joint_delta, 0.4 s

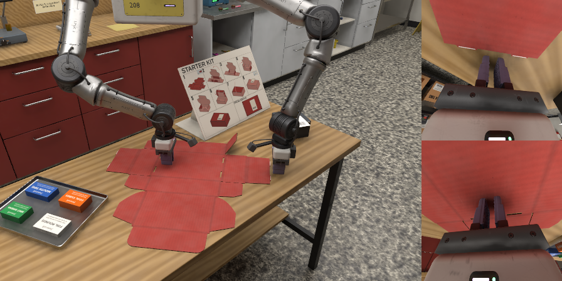R joints 48 4 -108 82 48 -69 5, 320 62 18, -1 0 -100, 100 -3 -1, 13. L joints 59 62 -122 89 64 -32 -46, 334 456 14, 0 0 -100, -100 3 0, 13. Torso joints 530. Base. Camera 1319 316 740, -84 -8 -53, -10 100 0

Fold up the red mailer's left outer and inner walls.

R495497499488497508496500 L494494500490504506497500
